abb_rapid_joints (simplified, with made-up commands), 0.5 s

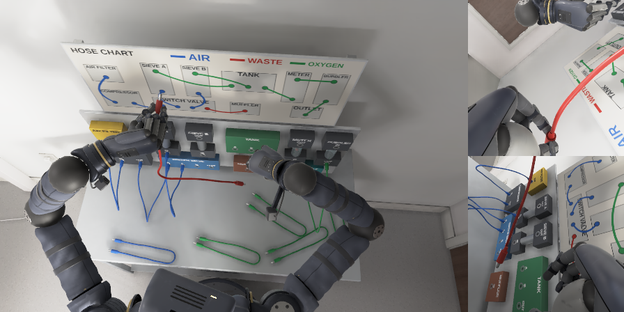R joints 96 53 -42 116 94 -101 3, 437 -212 537, 28 -19 -94, 57 82 0, 26, tips 15 19 124, 15 75 125, 6 44 74, -10 40 66, -22 39 59. L joints 105 29 -36 101 81 -63 -63, 483 35 800, 94 -34 0, 34 94 -1, 1, tips 14 -34 124, 16 -56 126, 6 -45 63, -10 -43 56, -22 -42 51. Torso joints 815. Base. Camera 69 -112 1442, 42 -2 -91, -5 -100 -1
T_ROB_R: MoveAbsJ [96.5,52.6,-42.1,116.0,94.3,-101.2,2.6], v10, fine, tool0;
T_ROB_R: g_MoveTo 25.8;
T_ROB_R: Set_thumb [15.1,18.7,124.4];
T_ROB_R: Set_index [15.2,75.4,125.2];
T_ROB_R: Set_middle [6.5,43.7,74.0];
T_ROB_R: Set_ring [-9.7,40.0,65.7];
T_ROB_R: Set_little [-21.6,39.4,59.4];
T_ROB_L: MoveAbsJ [105.3,29.3,-35.8,100.8,81.4,-63.3,-63.1], v10, fine, tool0;
T_ROB_L: g_MoveTo 1.2;
T_ROB_L: Set_thumb [14.0,-34.4,123.8];
T_ROB_L: Set_index [16.0,-56.3,125.7];
T_ROB_L: Set_middle [6.3,-44.8,62.7];
T_ROB_L: Set_ring [-10.3,-42.8,55.8];
T_ROB_L: Set_little [-21.9,-41.8,50.8];
Set_torso [815.3];
Set_base [0.0,0.0,0.0];

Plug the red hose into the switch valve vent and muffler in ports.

T_ROB_R: MoveAbsJ [93.6,53.8,-36.2,112.4,104.2,-100.0,-15.7], v50, fine, tool0;
T_ROB_R: Set_thumb [14.8,18.6,124.4];
T_ROB_R: Set_index [15.2,76.0,125.2];
T_ROB_R: Set_middle [6.5,43.7,74.2];
T_ROB_R: Set_ring [-9.7,40.0,65.5];
T_ROB_R: Set_little [-21.4,39.5,59.5];
T_ROB_L: MoveAbsJ [105.3,29.2,-35.8,100.7,81.4,-63.3,-63.1], v10, fine, tool0;
T_ROB_L: g_MoveTo 0.0;
T_ROB_L: Set_thumb [18.3,-63.2,111.0];
T_ROB_L: Set_index [21.8,-26.6,110.4];
T_ROB_L: Set_middle [6.2,-44.8,62.6];
T_ROB_L: Set_ring [-10.5,-43.1,55.6];
T_ROB_L: Set_little [-21.5,-41.7,50.7];
